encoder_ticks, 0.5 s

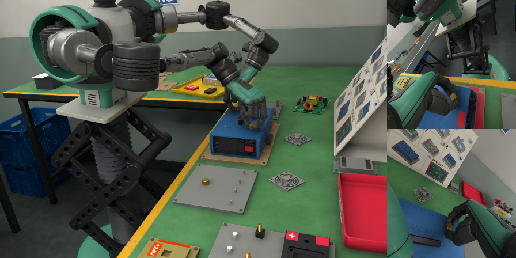R joints 94 28 -99 110 46 -88 101, 494 -29 92, 1 -1 -100, 97 -26 1, 14, tips 16 31 124, 24 61 125, 6 60 126, -10 40 66, -22 39 60. L joints 96 43 -101 94 126 -80 -95, 416 110 90, 1 1 -100, 76 65 1, 13, tips 15 -32 125, 24 -61 126, 6 -60 126, -10 -40 66, -21 -39 59. Torso joints 242. Base. Camera 670 -931 492, -34 85 -41, 94 34 -8
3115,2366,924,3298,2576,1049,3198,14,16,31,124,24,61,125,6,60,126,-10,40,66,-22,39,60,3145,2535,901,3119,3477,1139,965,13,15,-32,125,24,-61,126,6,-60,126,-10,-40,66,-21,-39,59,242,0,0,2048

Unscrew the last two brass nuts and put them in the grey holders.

3175,2523,866,3313,2752,1504,2529,0,18,54,116,22,49,122,6,49,120,-10,40,63,-21,40,58,3214,2734,812,3363,3305,1525,1563,0,18,-57,115,21,-47,121,5,-48,119,-10,-40,61,-20,-39,56,242,0,0,2048
